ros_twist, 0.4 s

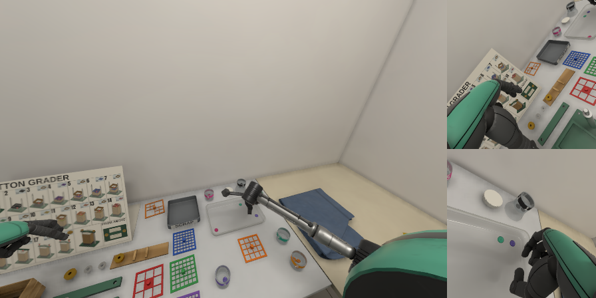R 494 -346 38, -7 -10 -99, 83 -56 0, 11, tips 18 28 106, 17 66 108, 6 43 74, -10 40 66, -21 39 60. L 403 269 251, 1 0 -100, -87 49 -1, 96, tips 15 12 123, 24 -105 124, 6 -106 125, -10 -40 66, -22 -39 60. Base. Camera 105 -35 617, 80 -35 -48, -39 -92 2

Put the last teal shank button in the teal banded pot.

right_twist: {linear: {x: 0.098, y: 0.034, z: -0.009}, angular: {x: 0.00, y: -0.01, z: -1.27}}
right_gripper: {position: 0.011}
right_thumb: {thumb_x: 0.000, thumb_y: 0.000, thumb_z: 0.000}
right_index: {index_x: 0.000, index_y: 0.000, index_z: 0.000}
right_middle: {middle_x: 0.000, middle_y: 0.000, middle_z: 0.000}
right_ring: {ring_x: 0.000, ring_y: 0.000, ring_z: 0.000}
right_little: {little_x: 0.000, little_y: 0.000, little_z: 0.000}
left_twist: {linear: {x: 0.000, y: 0.000, z: 0.000}, angular: {x: 0.00, y: 0.00, z: 0.00}}
left_gripper: {position: 0.096}
left_thumb: {thumb_x: 0.000, thumb_y: 0.000, thumb_z: 0.000}
left_index: {index_x: 0.000, index_y: 0.000, index_z: 0.000}
left_middle: {middle_x: 0.000, middle_y: 0.000, middle_z: 0.000}
left_ring: {ring_x: 0.000, ring_y: 0.000, ring_z: 0.000}
left_little: {little_x: 0.000, little_y: 0.000, little_z: 0.000}
cmd_vel: {linear: {x: 0.000, y: 0.000}, angular: {z: 0.000}}
